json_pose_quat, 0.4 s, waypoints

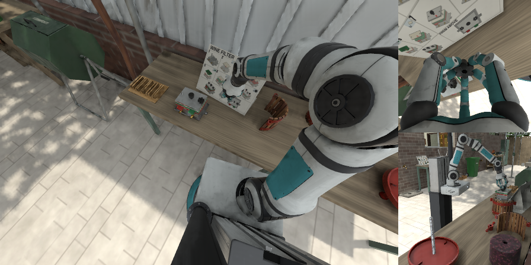R 545 198 199, 31 11 -94, -92 28 -27, 34, tips 0 -24 146, 24 -8 147, 15 21 146, -15 21 146, -25 -8 146. Base. Camera 1 206 778, 42 13 -90, 29 -96 0
{"arm": {"position": [0.545, 0.198, 0.199], "rotation": [0.159, -0.600, 0.783, -0.049], "gripper": 0.034, "thumb": [0.000, -0.024, 0.146], "index": [0.024, -0.008, 0.147], "middle": [0.015, 0.021, 0.146], "ring": [-0.015, 0.021, 0.146], "little": [-0.025, -0.008, 0.146]}, "base": [0.000, 0.000, 0.000]}

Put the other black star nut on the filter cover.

{"arm": {"position": [0.550, 0.349, 0.198], "rotation": [0.123, -0.734, 0.667, -0.031], "gripper": 0.019, "thumb": [0.000, -0.013, 0.141], "index": [0.006, 0.000, 0.138], "middle": [0.004, 0.005, 0.136], "ring": [-0.005, 0.006, 0.137], "little": [-0.007, 0.000, 0.137]}}
